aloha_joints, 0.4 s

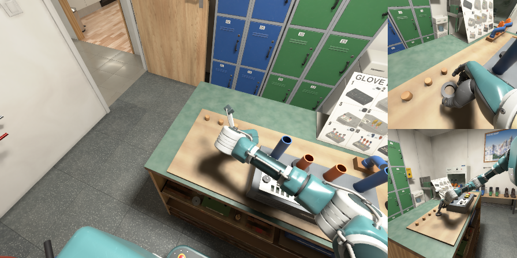R joints 52 17 -81 90 7 -93 143, 597 18 60, 46 26 -85, 49 -87 0, 45, tips 15 6 124, 15 87 126, 6 43 74, -10 40 66, -22 39 60. Torso joints 809. Base. Camera 123 28 663, 56 25 -79, 40 -92 0
[0.910, 0.290, -1.417, 1.566, 0.116, -1.619, 2.495, 0.46, 0.015, 0.006, 0.124, 0.015, 0.087, 0.126, 0.006, 0.043, 0.074, -0.010, 0.040, 0.066, -0.022, 0.039, 0.060, 0.809, 0.000, 0.000, 0.000]

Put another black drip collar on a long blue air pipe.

[0.891, 0.284, -1.424, 1.535, 0.098, -1.592, 2.504, 0.47, 0.015, 0.006, 0.124, 0.015, 0.087, 0.126, 0.006, 0.043, 0.074, -0.010, 0.040, 0.067, -0.021, 0.039, 0.060, 0.809, 0.000, 0.000, 0.000]
